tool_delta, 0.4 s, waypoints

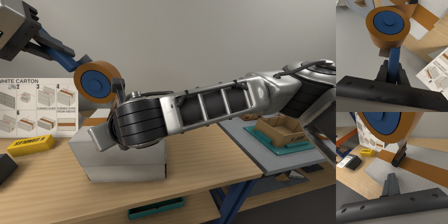R -157 215 266, -58 56 59, 71 0 70, 0. L -266 30 343, 32 53 78, -85 53 -2, 23. Base. Camera 423, 0 50 87, 100 0 0

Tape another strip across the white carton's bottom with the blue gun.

R490501508500496500500 L482582487510501486489 B500500500
